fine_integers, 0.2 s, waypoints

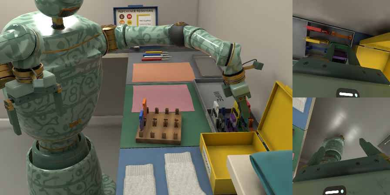R 417 -257 185, 0 0 -100, -2 -100 0, 110. L 733 291 93, 26 23 -94, 69 -73 1, 39. Base. Camera 1088 -558 595, -61 65 -46, 74 68 -2
41679,-25708,18521,-31376,269,10,11000,73267,29150,9336,-27687,-11072,-4987,3897,0,0,0

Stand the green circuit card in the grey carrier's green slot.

41688,-25731,18516,-31378,268,9,11000,73339,29056,7802,-27807,-11113,-4903,3095,-4,9,-7
